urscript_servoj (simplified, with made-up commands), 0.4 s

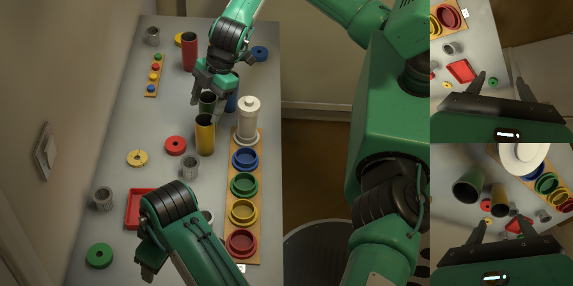R joints 99 37 -91 120 -92 72 -150, 505 -51 164, 20 29 -94, -82 57 0, 71. L joints 121 79 -105 121 98 -91 27, 474 399 210, 17 -4 -99, 25 97 0, 71. Torso joints 545. Camera 267 815 1085, 15 -63 -76, -97 -24 1
right: servoj([1.7350, 0.6500, -1.5959, 2.1027, -1.5979, 1.2540, -2.6238])
right: rq_move(90)
left: servoj([2.1037, 1.3781, -1.8304, 2.1141, 1.7114, -1.5901, 0.4796])
left: rq_move(92)
set_torso([0.545])

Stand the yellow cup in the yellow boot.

right: servoj([1.7252, 0.6510, -1.6039, 2.1068, -1.6148, 1.2489, -2.6193])
left: servoj([2.1040, 1.3778, -1.8302, 2.1142, 1.7115, -1.5909, 0.4800])
